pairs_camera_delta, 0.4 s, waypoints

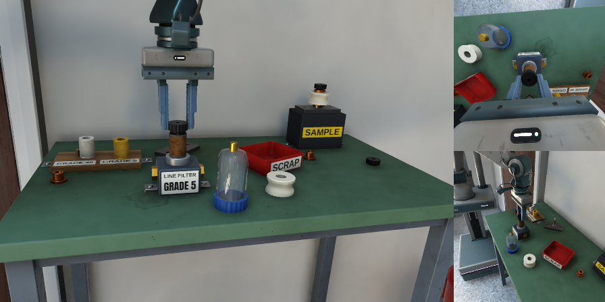R -84 -50 595, -4 94 33, -96 5 -27, 32. Camera 266, 5 -95 -32

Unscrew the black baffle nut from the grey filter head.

position x=-3 y=+1 z=-4 rotation rx=+1.7 ry=-52.9 rz=-17.9 grip=-10
